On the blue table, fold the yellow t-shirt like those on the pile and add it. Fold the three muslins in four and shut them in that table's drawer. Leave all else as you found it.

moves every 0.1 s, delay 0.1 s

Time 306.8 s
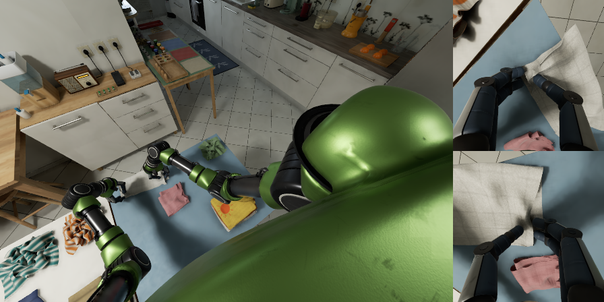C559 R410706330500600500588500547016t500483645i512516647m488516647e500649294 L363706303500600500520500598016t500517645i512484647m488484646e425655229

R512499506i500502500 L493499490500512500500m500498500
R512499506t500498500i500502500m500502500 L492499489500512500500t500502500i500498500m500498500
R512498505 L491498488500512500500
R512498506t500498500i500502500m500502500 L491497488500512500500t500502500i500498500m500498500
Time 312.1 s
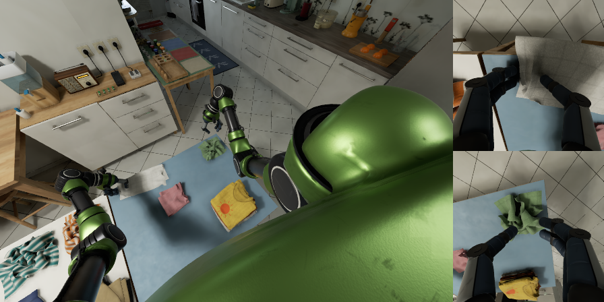C558 R481672392500600500588500547035t500473646i512525647m488525647e524642322 L357704314500600500586500551038t500528646i512473647m488473647e406638248

L503503500t500497500i500504500m500503500
L504503501t500498500i500502500m500502500
Lt500494499i500504499m500504499
L504503501t500490497i500508498m500508498
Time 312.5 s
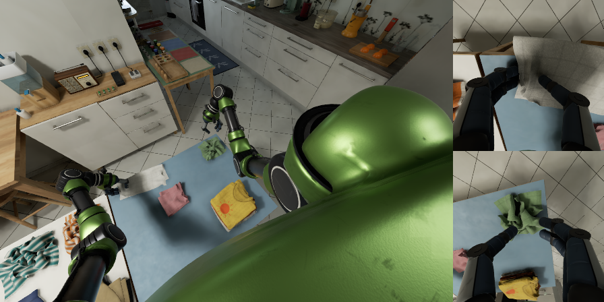C559 R482675389500600500589501546035t500473646i512525647m488525647e524646319 L357708312500600500586500551032t500525645i512476647m488476646e406641245

Lt500490497i500509498m500508498
L504502500m500506499
L504501500t500495499i500505499m500505499
L504500500t500496500i500504500m500504500
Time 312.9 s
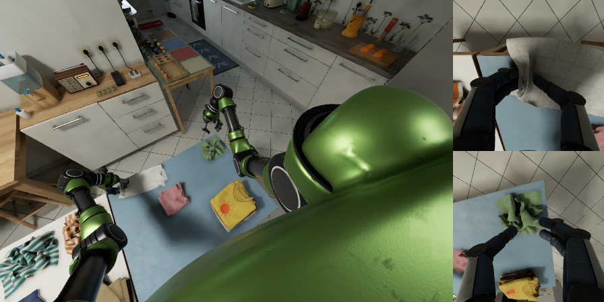C559 R482675389500600500589501546035t500473646i512525647m488525647e524646319 L358708312500600500586500551015t500515642i512483645m488483644e407641245

L504500500i500504500m500504500
L504500500t500497500i500504500m500503500
Lt500497500i500504500m500504500
L503500500t500497500
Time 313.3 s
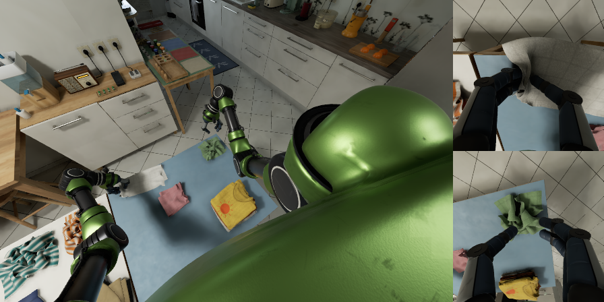C559 R482675389500600500589501546035t500473646i512525647m488525647e524646319 L359708313500600500586500551006t500511642i512488644m488487644e407642245

L503500500t500497500i500503500m500504500
L503500500t500497499i500504499
L503500500t500497499i500504499m500504499
L503500500t500497499i500504499
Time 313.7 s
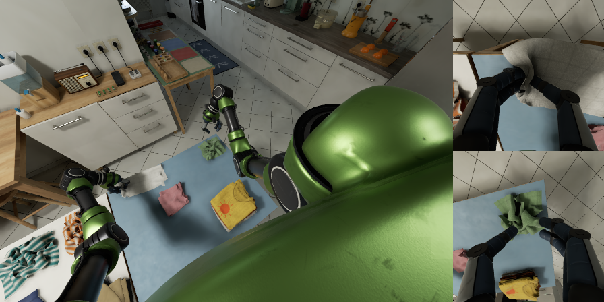C559 R482675389500600500589501546035t500473646i512525647m488525647e524646319 L360708313500600500586500551001t500508642i512490644m488490645e408642245

L503499500
L502499500t500497499
Li500504499m500503499
hold
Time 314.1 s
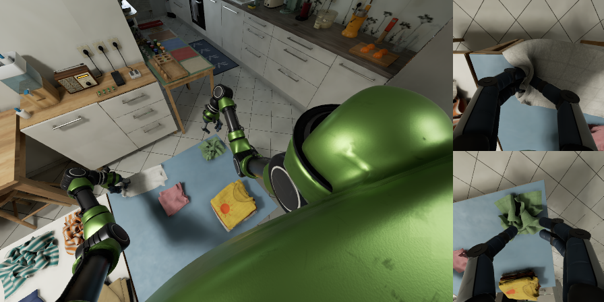C559 R482675389500600500589501546035t500473646i512525647m488525647e524646319 L361708313500600500586500551000t500508642i512491644m488491644e408642245

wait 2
Lt500496499
L501498499500500501500
L502494500500499502500
L504489500499499502500i500504499
L505485501499498502500m500504499
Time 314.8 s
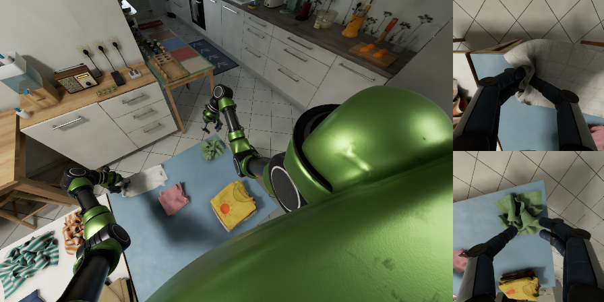C558 R481672392500600500588500547035t500473646i512525647m488525647e524642322 L361704316499600500586501551000t500507642i512492645m488491644e409639248

L506482502499498503500
L506480502499498503500
L507480502498498504500t500495498i500504498
L508481502497499505500
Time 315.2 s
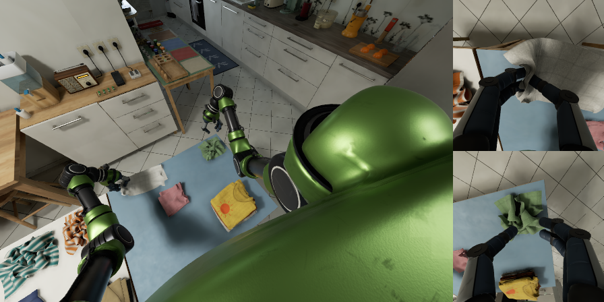C559 R482675389500600500589501546035t500473646i512525647m488525647e524646319 L363702314496600498585504553000t500508643i512492645m488492645e411644244

L510482503497500506500
L511481504496501506500
L512481505496501507500
L513482506496501507500
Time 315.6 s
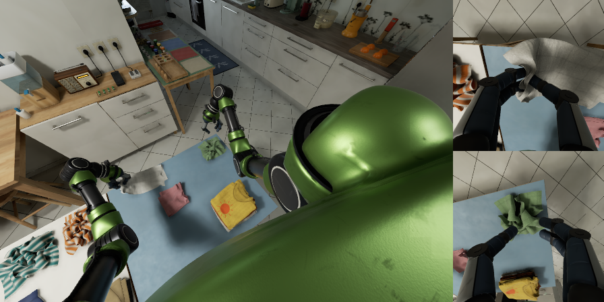C559 R482675389500600500589501546035t500473646i512525647m488525647e524646319 L365696315489599494584512553000t500507643i512492645m488491645e414645245

L514484506496501507500
L515485506496501507500
L515487506496501508500
L516489507495501509500
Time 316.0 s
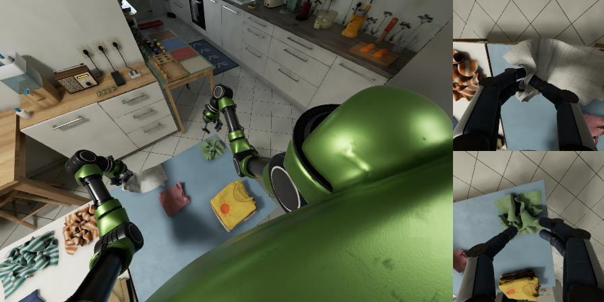C559 R482675389500600500589501546035t500473646i512525647m488525647e524646319 L370690317481598490583521551000t500507643i512492645m488491645e418646246

L517490507494501510500
L519491508494502510500
L520492508494502510500
L521493509494502510500
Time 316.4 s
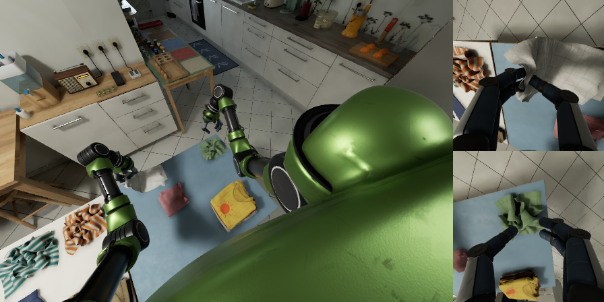C559 R482675389500600500589501546035t500473646i512525647m488525647e524646319 L375687320470594484581534548000t500507643i512492645m488491645e422647248

L521494509494502511500
L521495509494502511500
L521498509494503510500
L521500509493502510500
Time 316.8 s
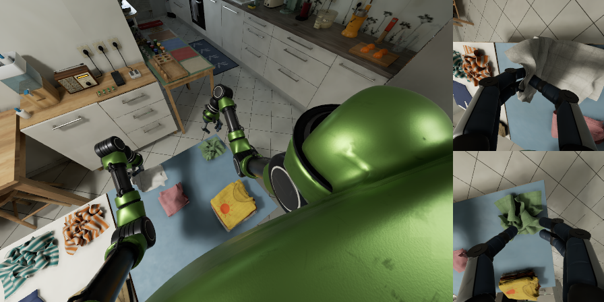C559 R482675389500600500589501546035t500473646i512525647m488525647e524646319 L381686323459588479577547543000t500507643i512492645m488491645e427647251

L522502510493502510500
L522504510493502510500
L523507510493503510500
L523509509493503510500
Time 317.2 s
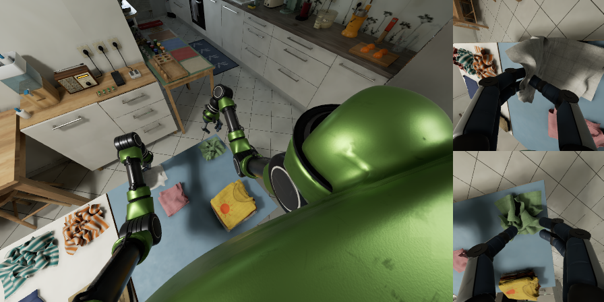C559 R482675389500600500589501546035t500473646i512525647m488525647e524646318 L388686327448581473572558537000t500507643i512492645m488491645e432646254

L522510509493503510500
L521510508493502510500
L520510508493502509500
L518511508494502508500
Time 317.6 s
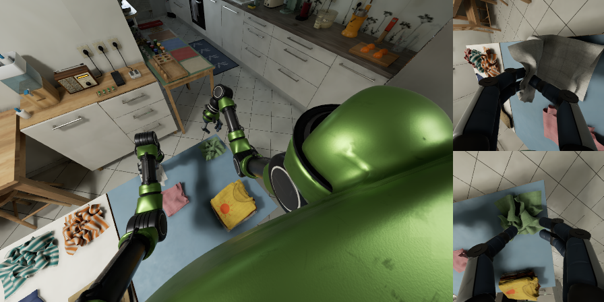C559 R482675389500600500589501546035t500473646i512525647m488525647e524646318 L395690330438572468566569529000t500507643i512492645m488491645e437645258

L517513507494502507500
L517515506495502507500
L516515506495502506500
L515516505495501506500
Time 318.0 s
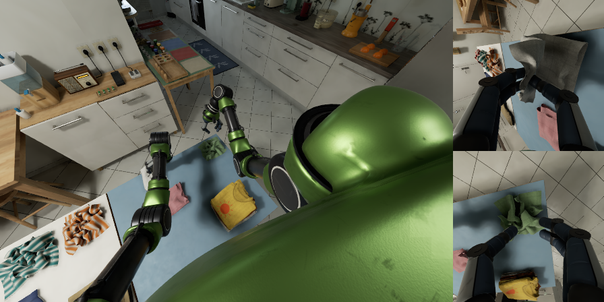C559 R482675389500600500589501546035t500473646i512525647m488525647e524646318 L401694332432564464560577523000t500507643i512492645m488491645e441642262

L513515505495501506500
L511513504495501506500
L508509502496502506500
L505505501
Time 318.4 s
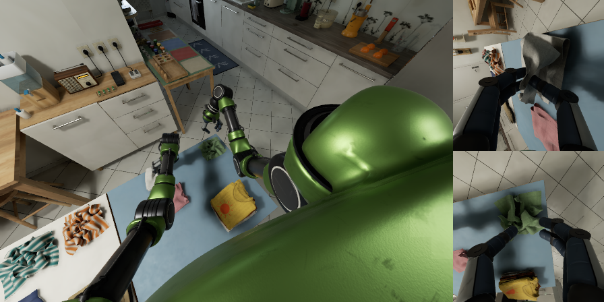C559 R482675389500600500589501546035t500473646i512525647m488525647e524646318 L405699334427557462555582517000t500507642i512492645m488491645e444639267

hold
L501500499500500500500
hold
hold
L500500499501500499500
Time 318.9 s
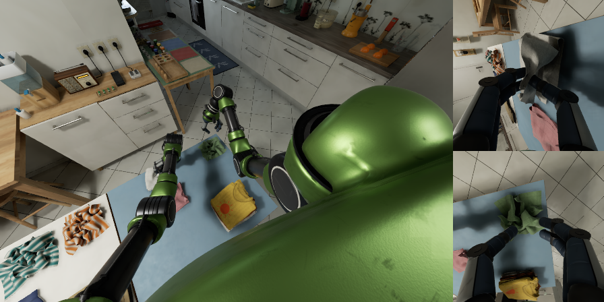C559 R482675389500600500589501546035t500473646i512525647m488525647e524646318 L406700335425554461553584515000t500507642i512492645m488491645e445637269

L501502499502499498500t500496499
L502503500503499497500t500498500i500502500m500502500
L503504500504499496500t500504502i500497501m500498501
L504503501504499495500t500508503i500494502m500495502
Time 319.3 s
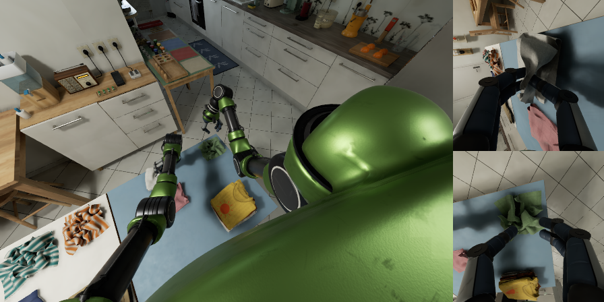C559 R482675389500600500589501546035t500473646i512525647m488525647e523646318 L406701335427557462554582518000t500507643i512492645m488491645e444638268

L505503502505499493500t500510502i500492501m500493501
L507502503506499492500t500508501m500493501
L508502503506499492500t500504500
L509502503506499492500t500504500i500496500m500496500
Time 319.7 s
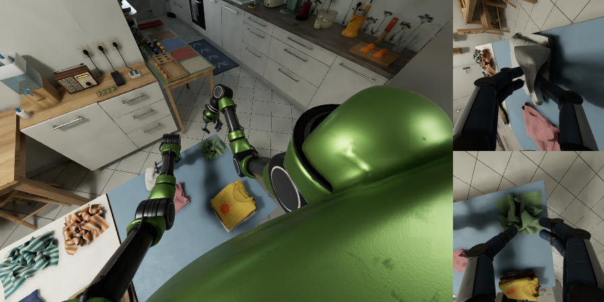C559 R482675389500600500589501546035t500473646i512525647m488525647e524646318 L408702336432564465560577523016t500517645i512484646m488485647e444639267

L509502504506499492500t500503500i500496500m500496500
L510501505507498491500m500497500
L510501505507498490500t500502500
L510500505507498489500m500499500
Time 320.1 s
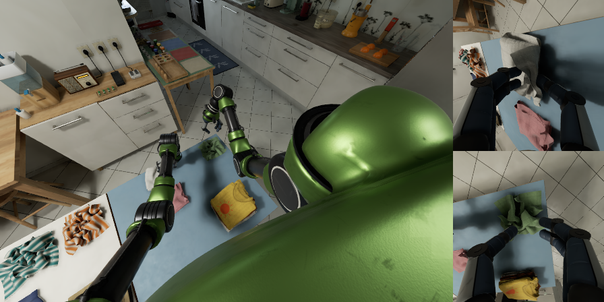C559 R482675389499600500589501546035t500473646i512525647m488525647e524646318 L412703338439573468567569529023t500520645i512481646m488481647e443640265

L511501504507498489500i500499500m500499500
L511500505507498489500t500501500m500499500
L512500505508498489500t500501500i500498500m500498500
L511499506508498489500t500501500m500499500
